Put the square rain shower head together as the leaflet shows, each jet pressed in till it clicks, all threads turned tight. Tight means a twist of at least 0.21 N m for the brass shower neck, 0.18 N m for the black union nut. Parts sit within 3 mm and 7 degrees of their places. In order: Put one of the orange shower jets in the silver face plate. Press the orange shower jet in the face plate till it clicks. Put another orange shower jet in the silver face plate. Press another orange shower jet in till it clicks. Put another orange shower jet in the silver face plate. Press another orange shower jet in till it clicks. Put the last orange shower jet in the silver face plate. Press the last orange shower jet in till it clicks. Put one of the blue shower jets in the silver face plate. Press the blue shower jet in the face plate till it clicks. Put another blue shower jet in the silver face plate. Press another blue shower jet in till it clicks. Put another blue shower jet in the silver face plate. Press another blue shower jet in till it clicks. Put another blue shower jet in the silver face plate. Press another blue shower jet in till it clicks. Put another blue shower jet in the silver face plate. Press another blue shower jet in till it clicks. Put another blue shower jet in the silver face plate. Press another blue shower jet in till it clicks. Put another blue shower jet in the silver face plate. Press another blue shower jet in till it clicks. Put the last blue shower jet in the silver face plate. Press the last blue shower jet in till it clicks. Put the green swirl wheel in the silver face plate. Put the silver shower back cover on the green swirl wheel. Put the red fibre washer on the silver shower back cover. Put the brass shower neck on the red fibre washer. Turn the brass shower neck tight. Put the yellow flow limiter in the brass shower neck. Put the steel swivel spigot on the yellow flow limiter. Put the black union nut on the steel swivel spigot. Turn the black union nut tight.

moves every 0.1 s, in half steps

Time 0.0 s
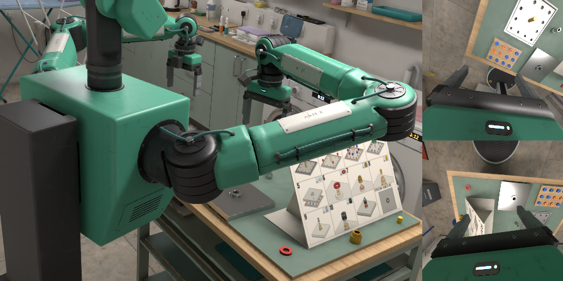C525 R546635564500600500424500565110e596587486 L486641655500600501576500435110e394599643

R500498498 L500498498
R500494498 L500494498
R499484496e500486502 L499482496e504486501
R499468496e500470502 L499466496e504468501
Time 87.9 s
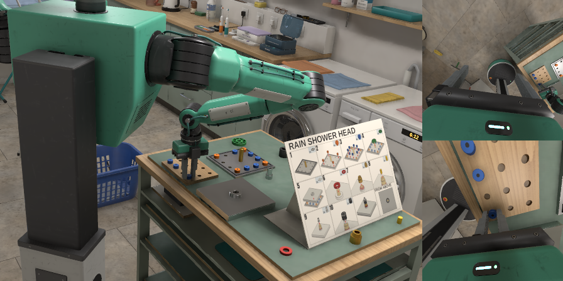C525 R496706622500600499589500546019e577615595 L397614711500600501597500474110e319571660

hold
R500498498
R500486498
R502470500
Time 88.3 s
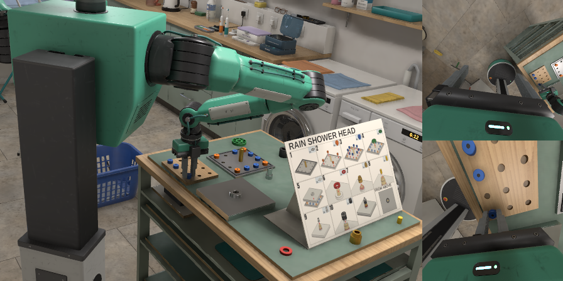C525 R496705622500600499589500546018e577614595 L397614711500600501597500474110e319571660

R509456512
R521454530e509462502
R538470557
R550490577
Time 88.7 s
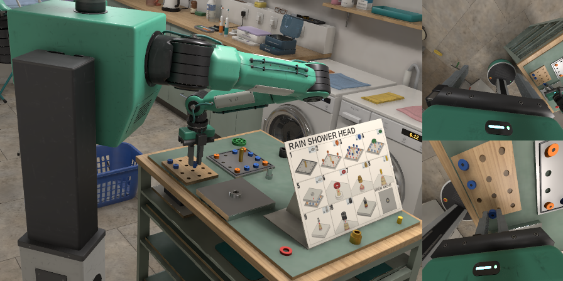C525 R502698631500600499589500546018e579608594 L397614711500600501597500474110e319571660

R554500586
R555502590
R555502588e493486516
R557500588e490486521
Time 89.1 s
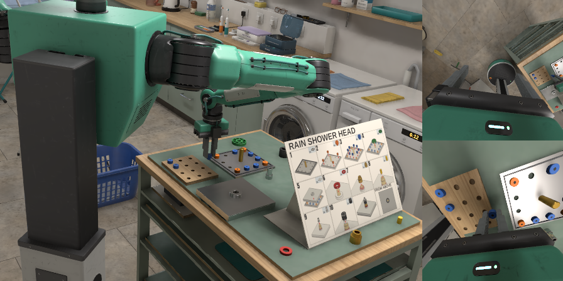C525 R514698650500600499589501546018e579605596 L398614711500600501597500474110e319571660

R555498588
R554500586
R551506581
R547514571
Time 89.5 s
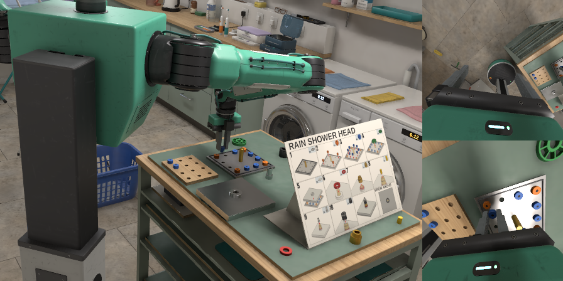C525 R525700668500600499589501546018e576604600 L398614711500600501597500474110e319571660

R531524546
R513528520
R502520502
R500506498
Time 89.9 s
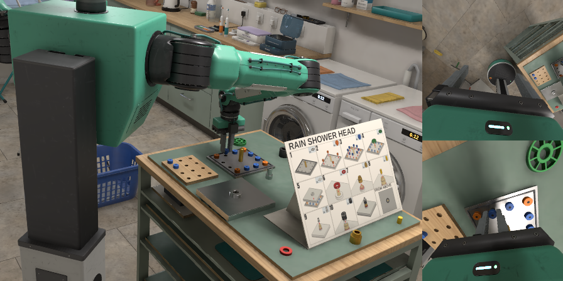C525 R528704673500600499589500546018e574607603 L398614711500600501597500474110e319571660

hold
hold
R499504496
R499508496500498500500
R502510498500484500500
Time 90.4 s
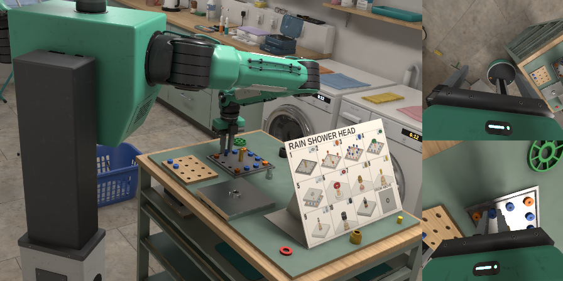C525 R528705673500600499589500546018e574608603 L397614711500600501597500474110e319571660

R502506498500470500500
R499504496500462500500e494496510
R499506496502464498500
R500504498500476500500
